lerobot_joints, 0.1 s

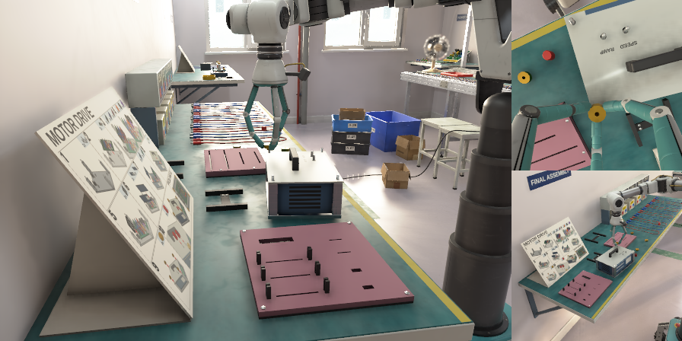R joints 81 38 -89 83 -97 84 -163, 570 -145 106, 1 0 -100, 88 47 0, 19, tips 0 -15 199, 14 8 198, -15 9 199. Torso joints 421. Base. Camera 876 765 361, -27 -91 -32, -96 29 -1
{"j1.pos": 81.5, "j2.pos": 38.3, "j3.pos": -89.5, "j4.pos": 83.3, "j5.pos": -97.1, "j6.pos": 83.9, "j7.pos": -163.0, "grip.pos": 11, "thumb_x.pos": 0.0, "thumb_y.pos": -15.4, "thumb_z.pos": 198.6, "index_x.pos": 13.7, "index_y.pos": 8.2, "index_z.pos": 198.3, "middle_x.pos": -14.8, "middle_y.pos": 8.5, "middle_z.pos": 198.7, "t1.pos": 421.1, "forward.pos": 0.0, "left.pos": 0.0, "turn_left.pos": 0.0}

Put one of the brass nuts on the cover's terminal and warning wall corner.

{"j1.pos": 81.3, "j2.pos": 38.3, "j3.pos": -89.5, "j4.pos": 83.2, "j5.pos": -97.2, "j6.pos": 83.7, "j7.pos": -163.1, "grip.pos": 2, "thumb_x.pos": 0.0, "thumb_y.pos": -6.7, "thumb_z.pos": 196.1, "index_x.pos": -0.4, "index_y.pos": 2.0, "index_z.pos": 193.3, "middle_x.pos": 0.4, "middle_y.pos": 0.5, "middle_z.pos": 192.6, "t1.pos": 421.1, "forward.pos": 0.0, "left.pos": 0.1, "turn_left.pos": 0.0}
